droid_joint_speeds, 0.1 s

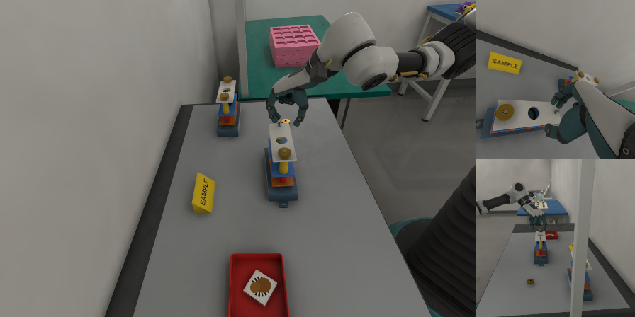R joints 25 23 78 -11 -85 60, 508 -492 180, 0 0 -100, 38 -92 0, 39, tips 15 20 124, 24 74 125, 6 74 125, -10 41 66, -21 39 60. Torso joints 425. Base. Camera 899 -117 538, -40 -63 -67, -81 59 -7

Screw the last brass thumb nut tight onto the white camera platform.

[-0.77, 0.78, 0.45, 0.92, 0.46, -0.09, 0.59, 0.000, 0.000, 0.000, 0.000, 0.000, 0.000, 0.000, 0.000, 0.000, 0.000, 0.000, 0.000, 0.000, 0.000, 0.000, 0.000, 0.000, 0.000, 0.00]
